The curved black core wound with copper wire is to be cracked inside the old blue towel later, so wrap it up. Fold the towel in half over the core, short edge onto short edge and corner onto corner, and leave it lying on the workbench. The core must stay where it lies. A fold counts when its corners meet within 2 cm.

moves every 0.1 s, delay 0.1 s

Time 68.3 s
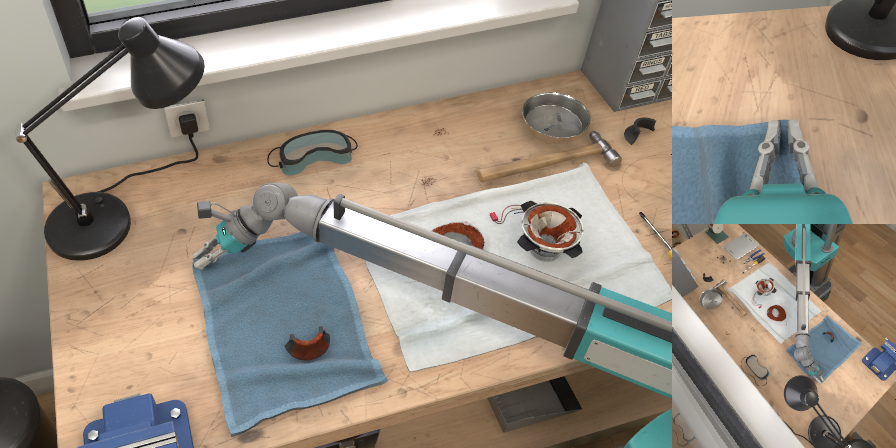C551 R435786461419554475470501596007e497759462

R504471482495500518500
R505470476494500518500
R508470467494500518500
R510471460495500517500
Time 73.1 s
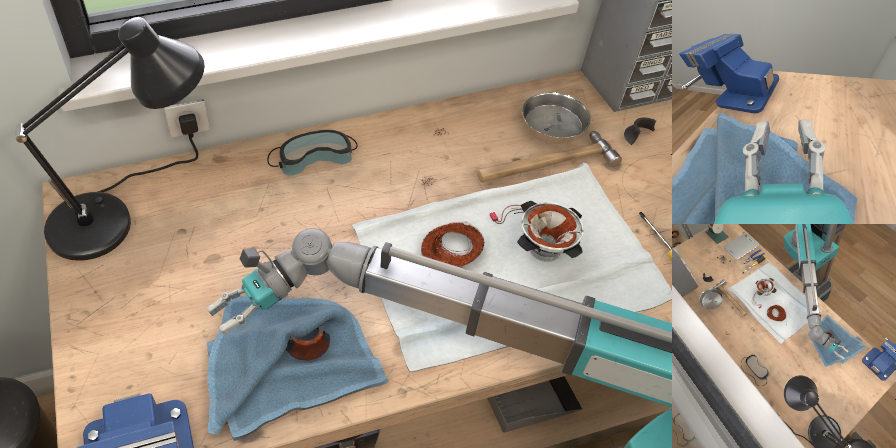C551 R450774425421530446444500583032e510759444

R495522540508495489500
R497518528507497491500
R498512518505498494500
R499506507
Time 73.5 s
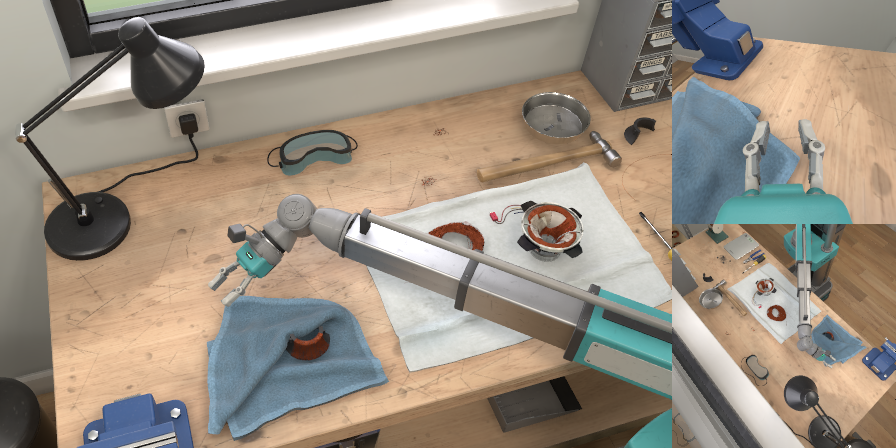C551 R448781439429544445438500579032e505759455

R500503502501500499500
hold
hold
hold
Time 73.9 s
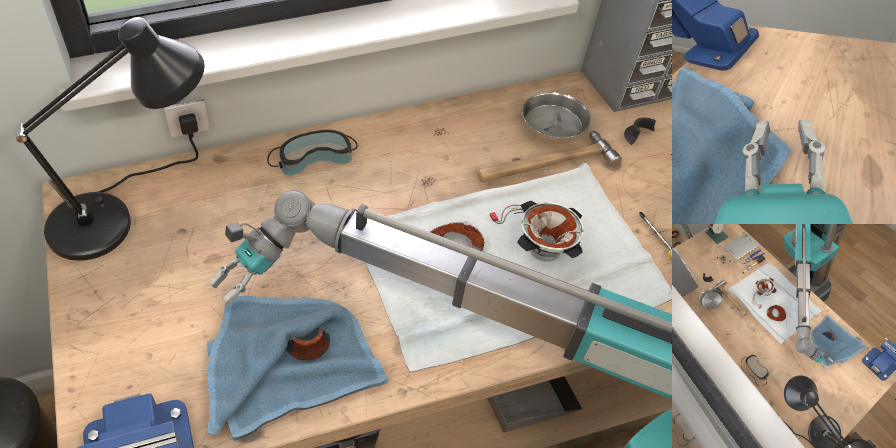C551 R448783441431547445438500578032e504760457

R503503500502500498500
R506508502504500495500
R507512502505500493500
R507514502506500492500
R505515502507500492500
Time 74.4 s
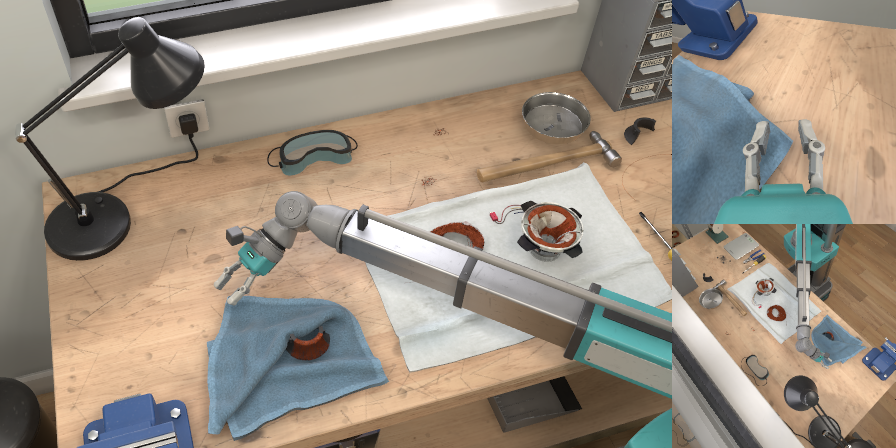C551 R451786442435556448438500578032e504759456

R503514501507500492500
R501511500505500493500
R500507500503500496500
R500504501
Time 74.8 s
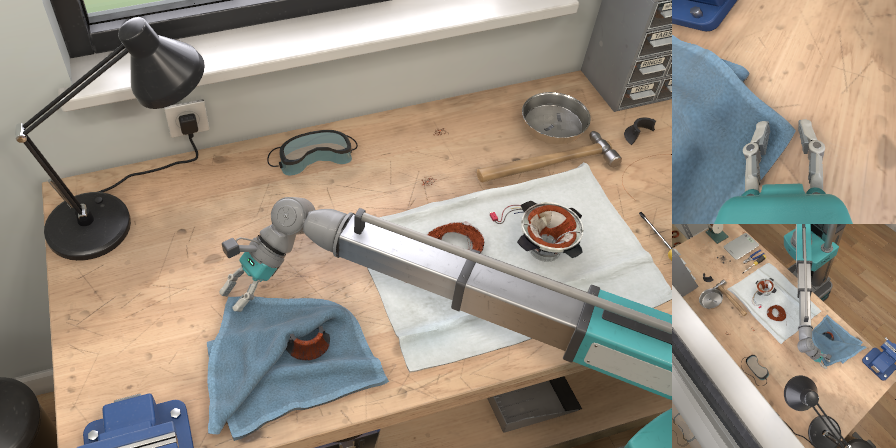C551 R452792442441566453438500578032e502759454

R500503501501500499500
hold
hold
R500502501501500500490
